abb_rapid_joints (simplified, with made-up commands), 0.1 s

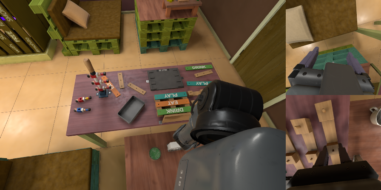R joints 2 -5 122 102 8 -98 -162, -164 -548 24, 0 0 -100, -53 85 0, 34. L joints 32 0 0 68 3 -100 -2, 608 250 111, 0 0 -100, 0 -100 0, 94. Torso joints 473. Base. Head -71 60. Camera 182 -62 829, 16 -47 -87, -94 -33 0
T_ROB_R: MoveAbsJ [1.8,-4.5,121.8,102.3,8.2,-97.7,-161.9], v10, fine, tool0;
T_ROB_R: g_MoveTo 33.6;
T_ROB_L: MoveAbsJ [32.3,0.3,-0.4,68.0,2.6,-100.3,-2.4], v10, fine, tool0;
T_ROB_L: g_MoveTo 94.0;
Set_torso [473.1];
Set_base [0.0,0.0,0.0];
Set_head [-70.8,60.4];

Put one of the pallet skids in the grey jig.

T_ROB_R: MoveAbsJ [1.8,-4.6,121.8,102.5,8.2,-97.8,-161.9], v10, fine, tool0;
T_ROB_R: g_MoveTo 13.9;
Set_base [0.1,-0.2,0.0];
